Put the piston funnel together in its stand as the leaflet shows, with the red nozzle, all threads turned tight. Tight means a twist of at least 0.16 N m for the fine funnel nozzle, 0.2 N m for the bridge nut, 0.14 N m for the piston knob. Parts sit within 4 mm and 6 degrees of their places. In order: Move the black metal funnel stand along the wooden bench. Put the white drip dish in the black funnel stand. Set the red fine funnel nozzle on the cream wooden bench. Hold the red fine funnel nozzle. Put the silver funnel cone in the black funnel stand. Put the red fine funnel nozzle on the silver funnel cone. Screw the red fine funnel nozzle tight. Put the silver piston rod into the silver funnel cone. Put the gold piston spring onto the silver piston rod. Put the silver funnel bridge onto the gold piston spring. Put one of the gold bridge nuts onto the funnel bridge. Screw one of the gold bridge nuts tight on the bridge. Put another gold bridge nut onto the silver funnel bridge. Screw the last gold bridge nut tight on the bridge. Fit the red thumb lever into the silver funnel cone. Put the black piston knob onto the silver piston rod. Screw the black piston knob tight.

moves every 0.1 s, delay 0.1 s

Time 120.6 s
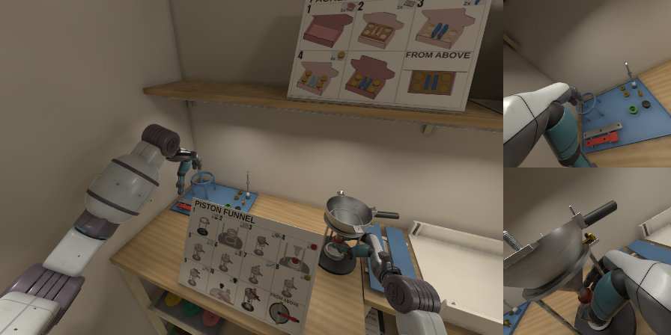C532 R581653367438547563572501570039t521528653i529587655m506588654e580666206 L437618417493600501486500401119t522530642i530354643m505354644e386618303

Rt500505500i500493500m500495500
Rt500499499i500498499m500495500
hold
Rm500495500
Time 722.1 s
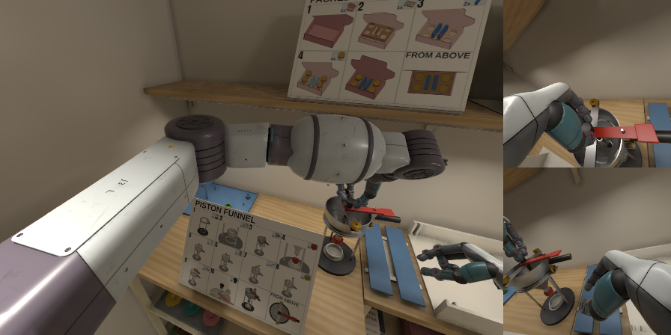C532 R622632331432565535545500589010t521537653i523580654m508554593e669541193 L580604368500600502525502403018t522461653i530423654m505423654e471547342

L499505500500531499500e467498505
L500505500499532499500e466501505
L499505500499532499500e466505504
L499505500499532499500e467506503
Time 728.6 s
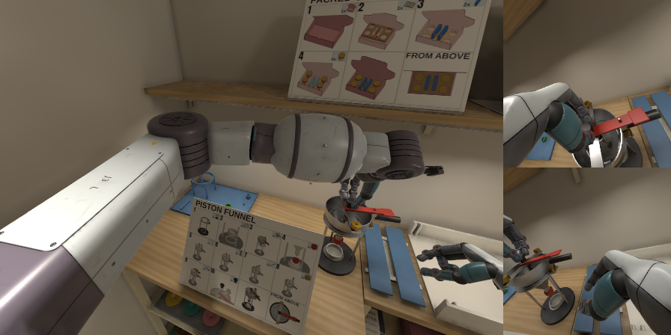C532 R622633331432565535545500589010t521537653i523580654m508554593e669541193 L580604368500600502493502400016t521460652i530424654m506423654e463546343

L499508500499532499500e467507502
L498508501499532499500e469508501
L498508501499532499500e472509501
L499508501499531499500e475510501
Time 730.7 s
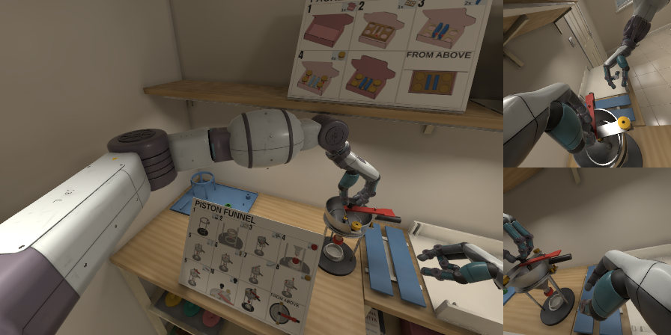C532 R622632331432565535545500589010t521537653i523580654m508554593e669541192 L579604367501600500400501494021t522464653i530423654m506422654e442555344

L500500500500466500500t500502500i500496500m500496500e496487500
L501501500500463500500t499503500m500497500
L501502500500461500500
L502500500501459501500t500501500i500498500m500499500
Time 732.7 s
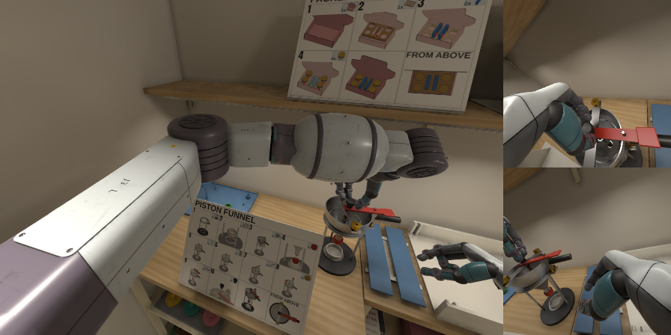C532 R622632331432565535545500589010t521537653i523580654m508554593e669541192 L580604368499600501534502406027t522466653i530418655m506418654e474546341

Lt499497500i500505500m500504500
Lt499502501i499500500m500504501
Lt500502500m500504500
Lt501492498i500506498m500501499
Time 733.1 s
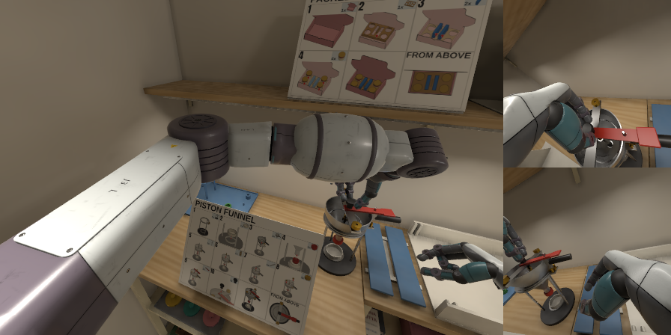C532 R622632331432565535545500589010t521537653i523580654m508554593e669541192 L580604368499600501534502406021t521464653i530423655m506423654e474546341

Lt502479494i500514496m500504498
Lt502478494i500514496m500504498
Lt502477493i500515495m500506497
Lt502477492i500516494m501507497
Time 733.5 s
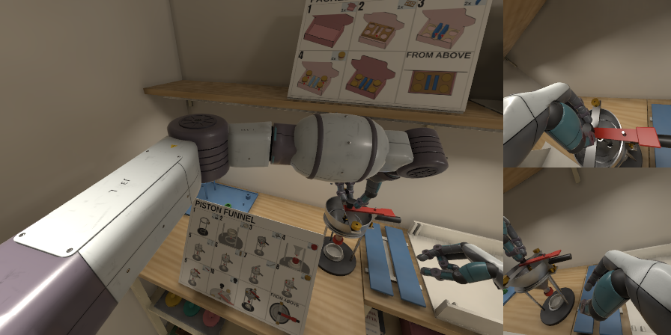C532 R622632331432565535545500589010t521537653i523580654m508554593e669541192 L580604368499600501534502406018t522462653i530424654m506424654e474546341

Lt502475492i499518494m501508497
hold
Lt503474491i499519494m500508497
L500503500i499519493
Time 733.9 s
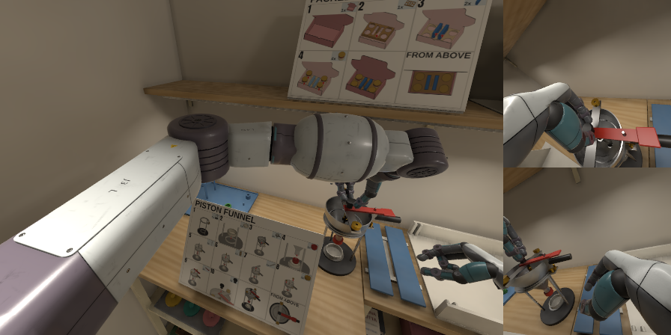C532 R622632331432565535545500589010t521537653i523580654m508554593e669541192 L580604368499600501534502406017t521461653i530424655m506424654e474546341

L500506500t504473491
L500508500500506500500t504470489i499521492m501509496
L500510500500514500500t505467487i499523491m501510496
L499511500500523500500
L499511501499528500500t504467487e469500506
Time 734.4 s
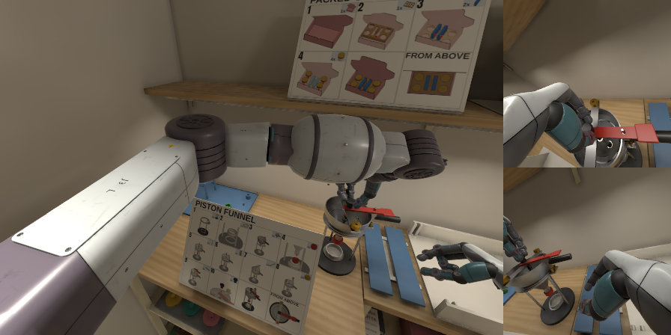C532 R622633331432565535545500589010t521537653i523580654m508554593e669541193 L580604369499600502526502403016t521461653i530425655m506425654e472547342

L499510500499531500500i500523491e466500506
L499510500499532499500e465503505
L499510500499532499500e465507504
L499510500499532499500e466508503
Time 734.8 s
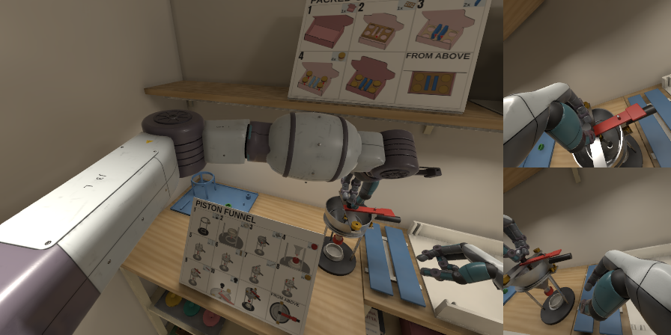C532 R622633331432565534545500589010t521537653i523580654m508554593e669541193 L580604368500600503485503401016t522461653i529424655m506425654e460545344

L499510500499532499500e469509502
L499510500499532499500e471510501
L499510501499532500500e474511501
L499510501499532500500e478511500
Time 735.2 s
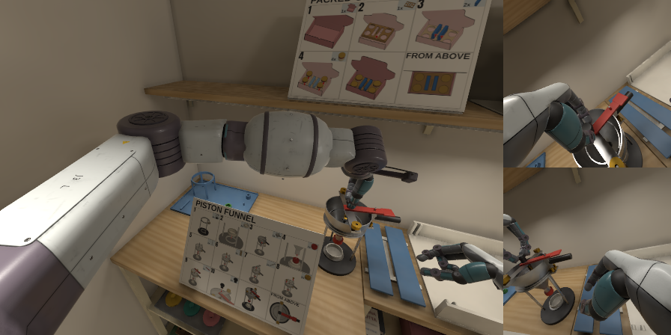C532 R622632331432565535545500589010t521537653i523580654m508554593e669541193 L580604368501600502444502417016t522461653i529424655m506425654e449546345

L499510501499532499500e481512500
L500510501499532499500
L499510502499532499500
L500510502499532500500
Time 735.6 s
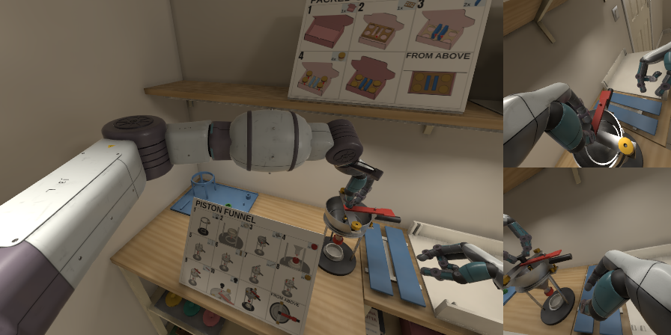C532 R622632331432565535545500589010t521537653i523580654m508554593e669541193 L580604368501600502414502449016t522461653i529424655m506425654e442548345

L500510501499530500500
L500510501499526500500
L500510501499517500500
L501510501499508500500
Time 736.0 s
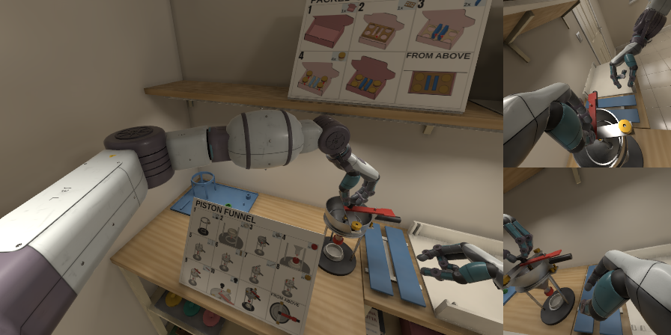C532 R622632331432565535545500589010t521537653i523580654m508554593e669541193 L580604368502600501401502488016t523461653i529424655m506425654e441554344

hold
hold
L501507501t502471489i500521492m501509497
L501504501t501486496i500510497m500504498e501498500
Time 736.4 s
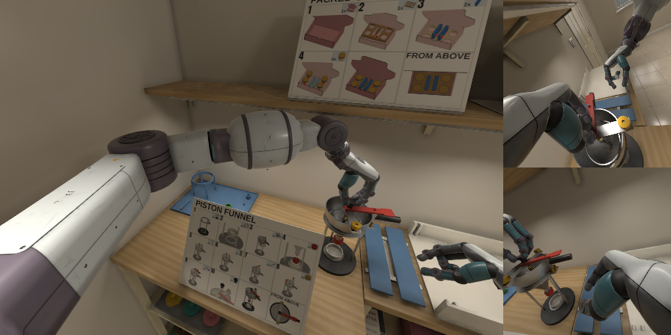C532 R622632331432565535545500589010t521537653i523580654m508554593e669541193 L580604368502600501400502495016t523461653i529424655m506425654e442556344

L501502501t500501500i499500500m500500499
L501500500i499499500m500499500
L500498500500498500500
L500496500500494500500t500499500i500499500m500499500
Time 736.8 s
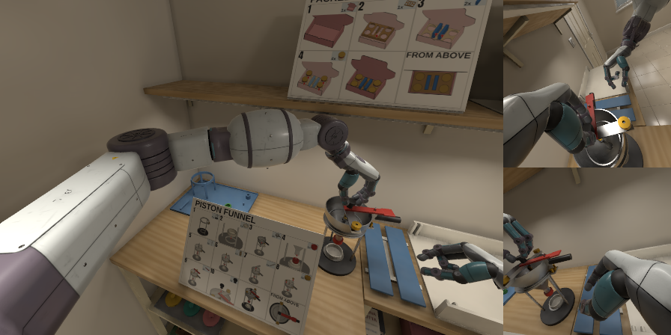C532 R622632331432565535545500589010t521537653i523580654m508554593e669541192 L579604367502600500400502495020t523464653i529423655m505424653e442555344

L500492500500489500500t500500499i500498500m500498500
L501489500500485500500t500504500i500494500m500494500
L501489500500483500500t499505500i501494499
L501493500500483500500t499503501i501496500e498482500
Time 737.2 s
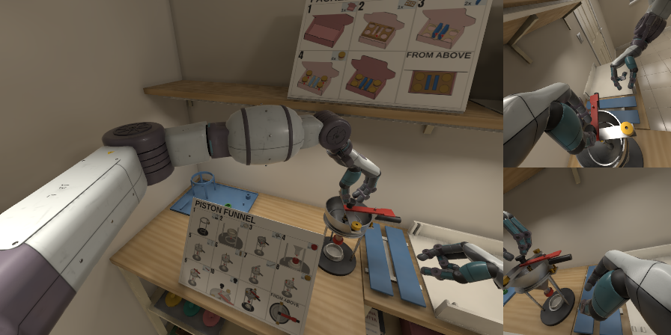C532 R622632331432565535545500589010t521537653i523580654m508554593e669541192 L579601368502600501402502481023t523464653i529420655m505421654e441551344

L500496500500486500500i501499500
L500498500500491500500
L500499500500496500500
hold
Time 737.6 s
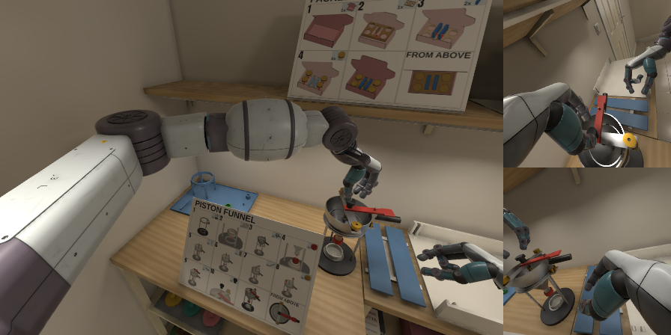C532 R622632331432565535545500589010t521537653i523580654m508554593e669541192 L580598367502600501408502462030t522467654i530416655m505417654e440545344

Lm500499501
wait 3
L499502500
hold
hold
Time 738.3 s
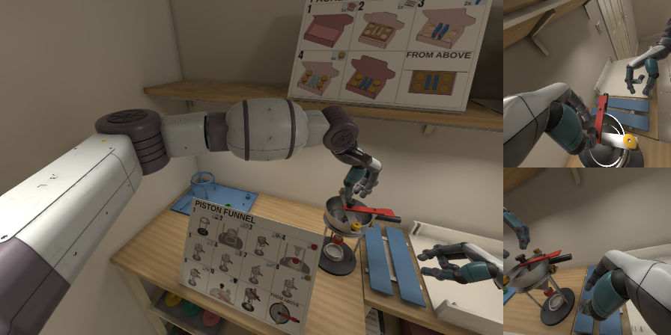C532 R622632331432565535545500589010t521537653i523580654m508554593e669541192 L580598367502600501408502461031t522467654i530416655m505416655e440545344

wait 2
Lt499505501i500494502m500498500
Lt499519502i501478503m501486502
Lt499533501i502468501m502470502
Lt500537498i503463497m503467501
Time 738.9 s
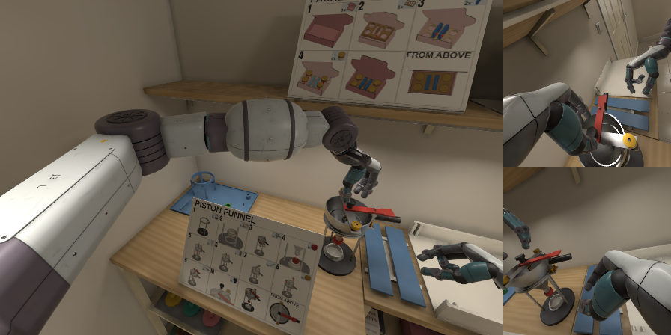C532 R622632331432565535545500589010t521537653i523580654m508554593e669541192 L579598367502600501408502461053t521478655i530402658m506408656e440545344

Lt501529496i503475496m503469498
Li502487497m502480497
Lt500507498
hold
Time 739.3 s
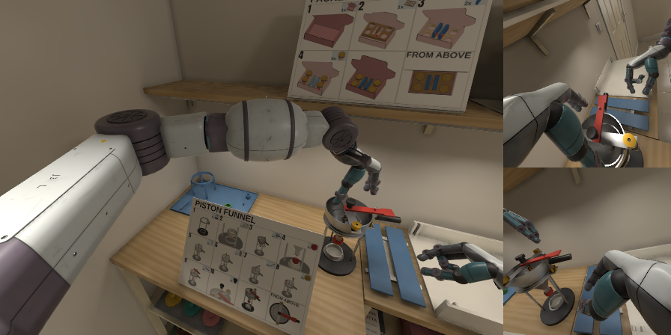C532 R622632331432565535545500589010t521537653i523580654m508554593e669541192 L579598367502600501408502461119t522512652i534372654m509372655e440545344

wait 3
L500500500500499500500t500492501i500502500m500503500
Lt500490501i500505500m500505500
L500500500500498500500t500490501i500504500m500505500
L500501500500497500500t500493500i500499498m500505500
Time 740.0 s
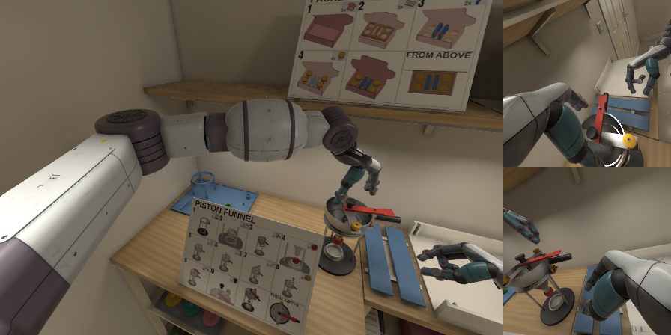C532 R622632331432565535545500589010t521537653i523580654m508554593e669541192 L579598367502600501408502460112t522507653i533378656m509372654e440545344

L500501500500495500500t500493500i500496498m500505500
L500500500500494500500t500493500m500505500
L500500500500493500500t500492500i500502499m500505500
L500500500500493500500t500493500m500505500
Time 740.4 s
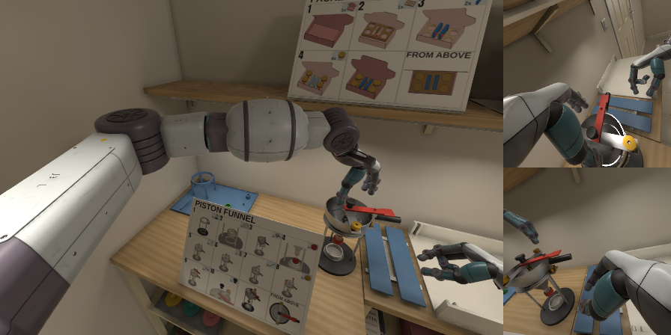C532 R622632331432565535545500589010t521537653i523580654m508554593e669541192 L579598367502600501411502455100t522498653i533377655m509379654e440544344

L500500500500493500500t500494500i500504500m500505500
L501500500500492500500t500494500i501505500m500505500
L500500500500492501500i500505500m500505500
L500500500500492501500t500495500i500505500m500505500e504493500
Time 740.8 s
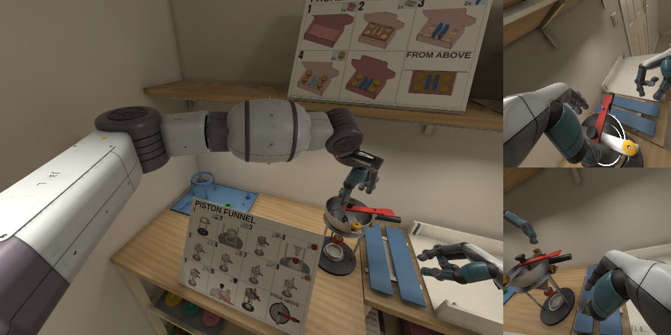C532 R622632331432565535545500589010t521537653i523580654m508554593e669541192 L579598367502600501416502445086t522490653i533382655m509385654e441543344

L500500500500493500500t500496500i500505500m500505500
L500501500500493500500t500496500i500505500m500505500
L500501500500492500500i500505500m500505500
L501500500500492500500t500497500i500505500m500505500
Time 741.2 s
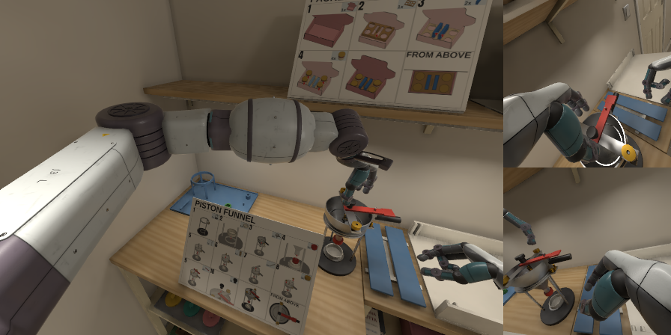C532 R622632330432565535545500589010t521537653i523580654m508554593e669541192 L579598368502600501423502437075t522485653i534389655m509391654e442541344

L500500500501492501500t500497500i500505500m500505500
L500500500501492501500i500505500m500505500
L500500500500492500500t500497500i500505500m500505500
L500500500500493500500i500505500m500505500
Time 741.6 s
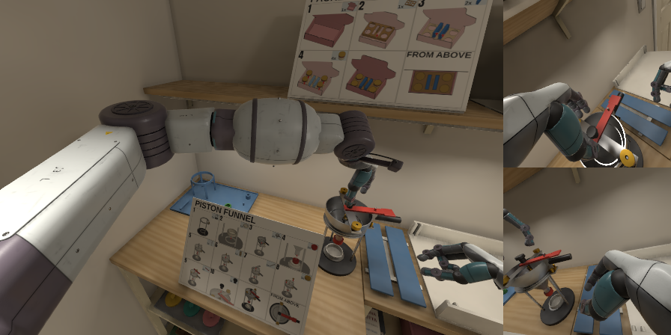C532 R622632330432565535545500589010t521537653i523580654m508554593e669541192 L579598367501600502430502428065t522482653i533395655m509397654e444540344

L500500500500493500500t500497500i500505500m500505500e506494499
L501500500500492500500t500497500i500505500m500505500
L501500500500492500500i500505500m500505500
L500502500500492501500t500497500i500505500m500505500
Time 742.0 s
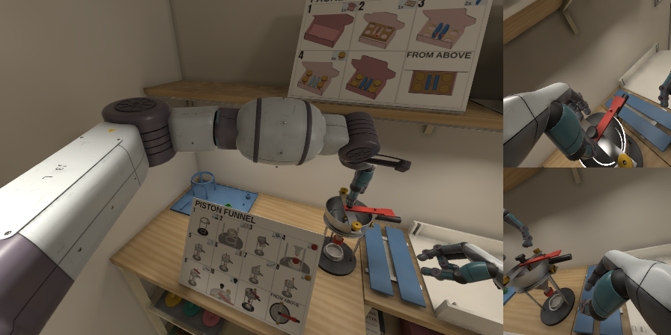C532 R622632331432565535545500589010t521537653i523580654m508554593e669541192 L580598368502600501439502421056t522479653i533401655m509403654e446539344

L500500500500492501500i500505500m500505500
L500500500500492500500t500497500i500505500m500505500
L500501500500493500500t500497500i500505500m500505500
L500501500500493500500t500497500i500505500m500505500
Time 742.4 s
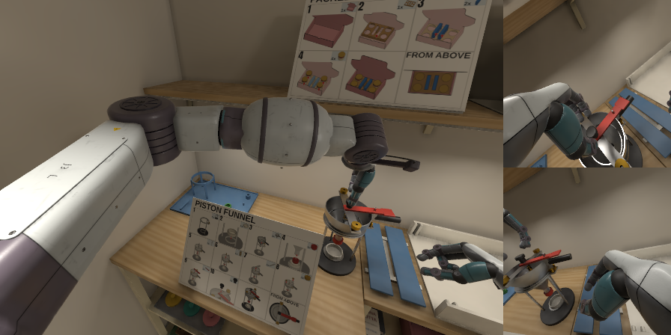C532 R622632331432565535545500589010t521537653i523580654m508554593e669541192 L580598368501600501448502415047t522476653i533408655m509409654e449538344

L500499500501492501500t500497500i500505500m500505500
L500500500501492501500t500497500i500505500m500505500
L500501500500492501500t500497500i500505500m500505500
L500501500500492500500t500497500i500505500m500505500
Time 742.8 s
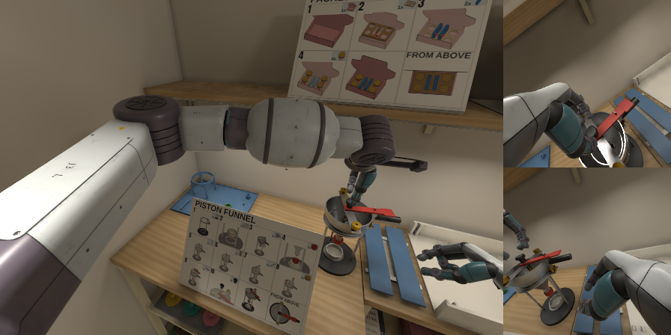C532 R622632331432565535545500589010t521537653i523580654m508554593e669541192 L580598368501600502458502409037t522472653i533414655m509416654e451538343

L501500500500492500500t500496500i500505500m500505500
L500500500500493500500i500505500m500505500e508495499
L500500500500493500500t500496500i500505500m500505500
L500500500500492500500t499496500i500505500m500505500
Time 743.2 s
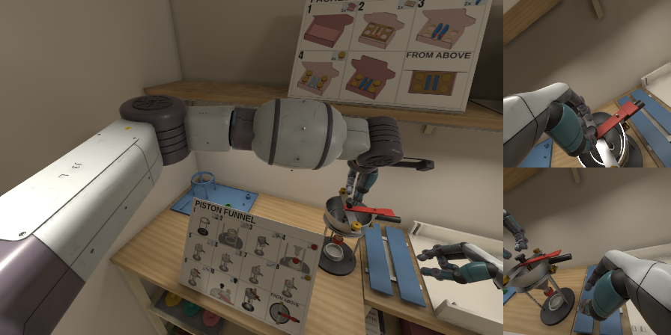C532 R622632331432565535545500589010t521537653i523580654m508554593e669541192 L580599368501600501468502405027t522469653i533420655m509422654e454537343

L501500499500492501500t499496500i500505500m500505500
L501500500500492501500t500496500i500505500m500505500
L501500500500493500500t500496500i500505500m500505500
L500500501500494500500t500496500i500505500m500505500
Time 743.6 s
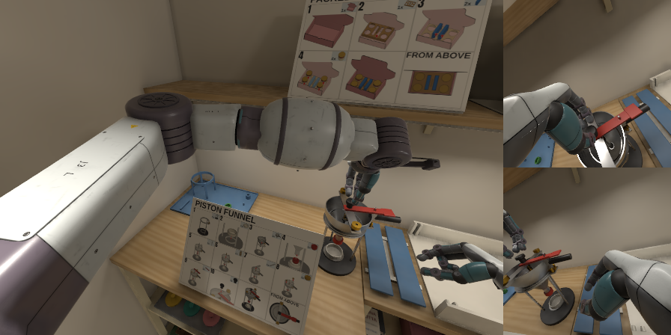C532 R622632331432565535545500589010t521537653i523580654m508554593e669541192 L580599368500600501479501402017t521464653i533426655m509428654e458537343

L499500500500495500500t500496500i500506500m500505500
L499500500500496501500t500496500i500506500m500505500
L500500500500497501500t500495500i500505500
Lt500495500
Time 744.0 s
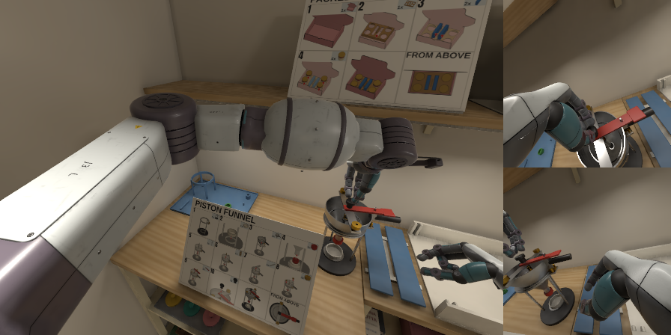C532 R622632331432565535545500589010t521537653i523580654m508554593e669541192 L580599368500600501486501401006t522459653i534433655m509434655e459537343

Lt500495500
Lt500495500
Lt500495500
Lt500495500
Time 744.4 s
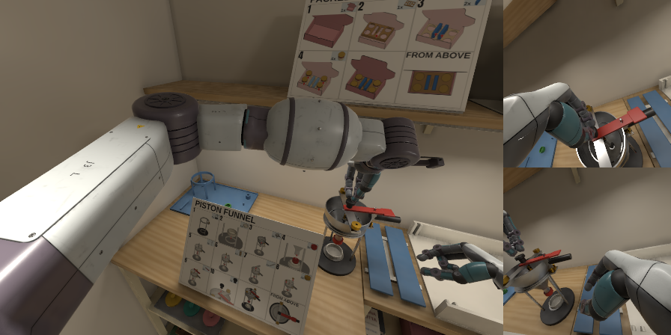C532 R622633331432565535545500589010t521537653i523580654m508554593e669541192 L580599368500600501488501401000t522453653i533436655m509436655e460537343

Lt500497499i500502499m500501499
Lt501486495i498507497m499507497
Lt503474489i497513494m499512493
L500499500t502480492i497510496m499509495
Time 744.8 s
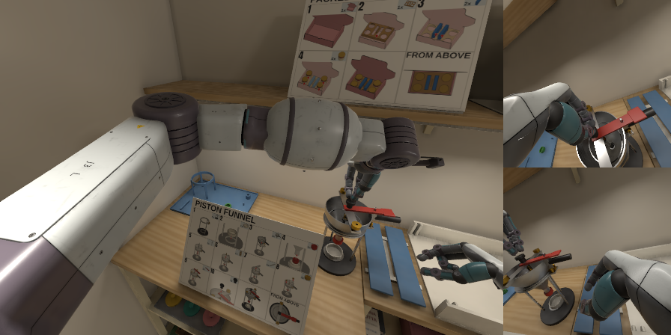C532 R622632331432565535545500589010t521537653i523580654m508554593e669541192 L580599368500600501488501401000t522449652i533437654m508438654e460537343

Lt501488496i499506498m500505498
Lt500497498i500502499m499501499
Lt500502500i501500500m500498501
hold
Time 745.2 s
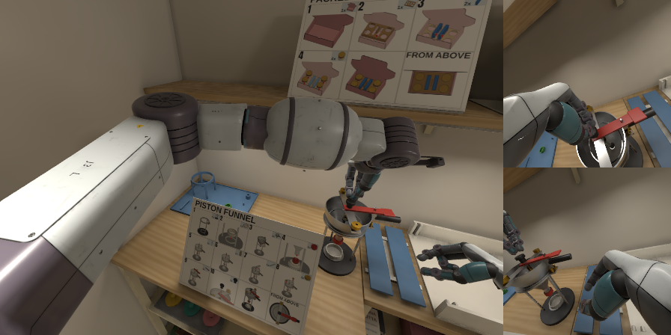C532 R622632331432565535545500589010t521537653i523580654m508554593e669541192 L580598368500600501487501401000t522448652i534437654m509438654e460536343

L500501500
L500502499
L499503499
L499505499499500500500i499501500
L499506499t500499500
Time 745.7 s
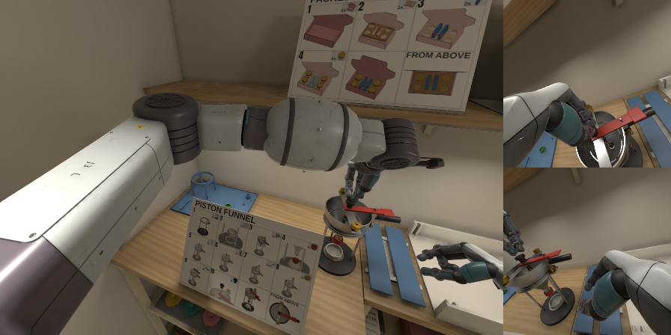C532 R622632331432565535545500589010t521537653i523580654m508554593e669541192 L580599368500600501488501401000t522450652i534436655m509437654e460537343

L500506499499500500500i499501499m500501499
L500506499
L500508500t500498500
L500508500
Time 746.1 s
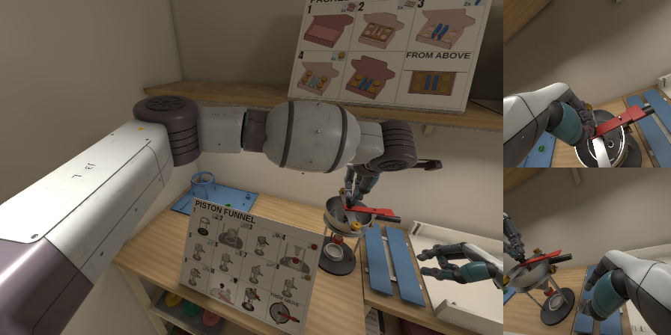C532 R622632331432565535545500589010t521537653i523580654m508554593e669541193 L580601368500600500488500401000t522450653i533437654m509437654e460538343

L499509500
hold
Lt501493498i499503500m500503499
L500509500t502479491i498509496m499509495
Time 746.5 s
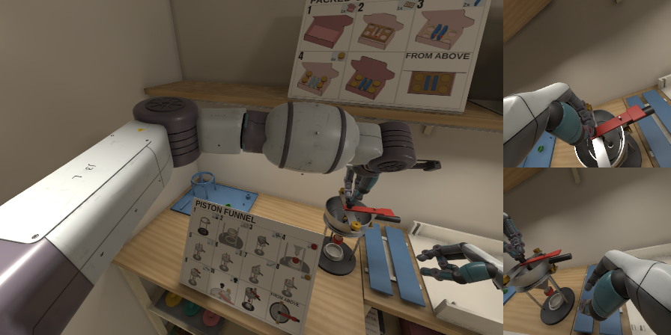C532 R622633331432565535545500589010t521537653i523580654m508554593e669541193 L580601368501600501488501401000t521450653i533437654m509437654e460539343

Lt504467483i496515493m498515491
Lt505466483i496516492m498515491
L500510499
L500510499i495514493m498514492
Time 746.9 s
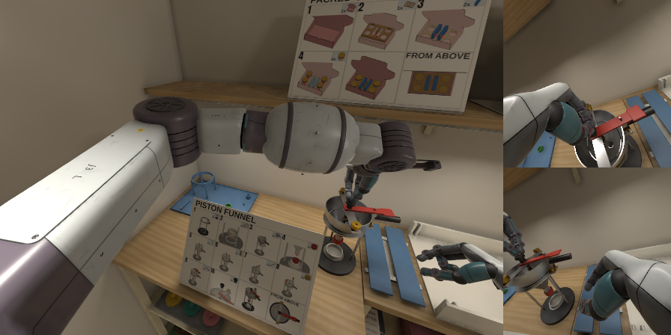C532 R622633331432565534545500589010t521537653i523580654m508554593e669541193 L580601368501600501488501401000t522446651i535439653m509439653e460539343

L501511500i493510495
L501513501i493511495e502502500
L500515501t505471485
L499517501i495512494
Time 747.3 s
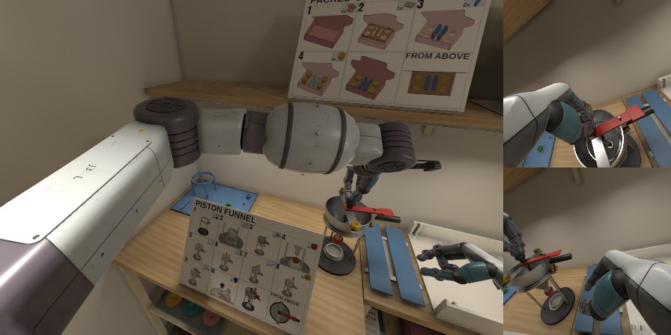C532 R622633331432565535545500589010t521537653i523580654m508554593e669541193 L580601368501600501488501401000t521444651i535441653m507439653e460539343

L499519502i495512494
L499520502
hold
hold
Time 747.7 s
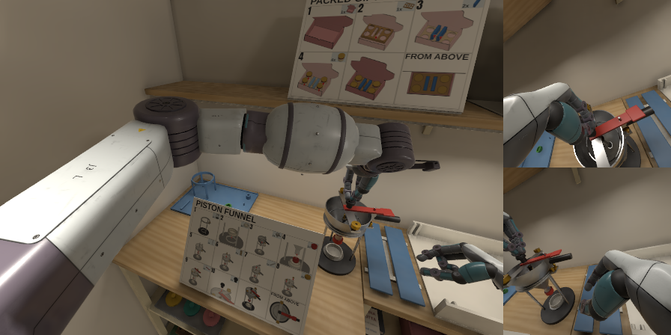C532 R622633331432565535545500589010t521537653i523580654m508554593e669541194 L580601369502600501487501401000t521444651i534441653m507439653e460539344

L499519501
L499517501
L499514501
L499511500
L499507500
